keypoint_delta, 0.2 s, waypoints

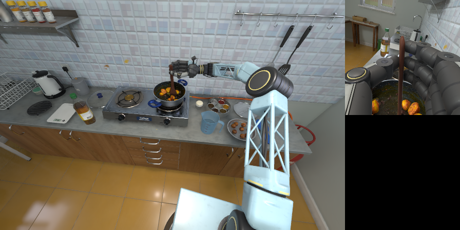R -1 472 838, -100 3 -2, -2 -15 99, 1, tips 0 -15 175, 30 9 178, 0 9 177, -30 10 178. Base. Head 16 48. Camera 846, 0 74 67, 100 0 0

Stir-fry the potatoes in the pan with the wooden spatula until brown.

R501499488499500507500501498t500526487i500484493m500482490r500486494
